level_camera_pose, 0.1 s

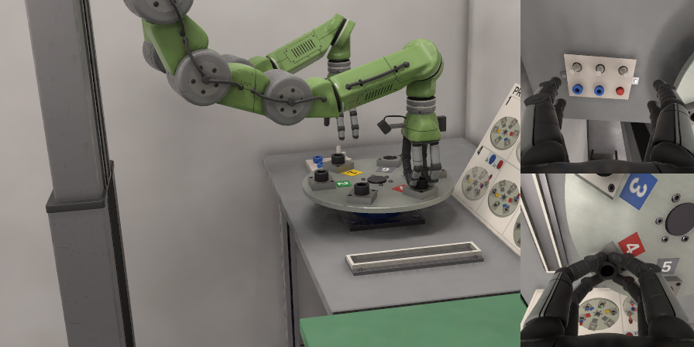R 310 530 1499, 0 100 0, -13 0 99, 1, tips 19 -8 146, 18 9 146, -18 14 146, -18 -14 146. L 183 516 1907, 0 100 0, 17 0 -98, 126, tips 18 74 147, 18 -74 147, -18 -74 147, -18 74 147. Base. Camera 645, -2 31 95, 100 6 0
R577632625500600500487500599001t500500500i500500500m500500500r500500500 L546629727500600500517500402126t500500500i500500500m500500500r500500500 B500500500

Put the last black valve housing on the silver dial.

R577632625500600500487500599000t500503499i500495498m500494498r500506498 L546630726t500497500i500503500m500503500r500497500
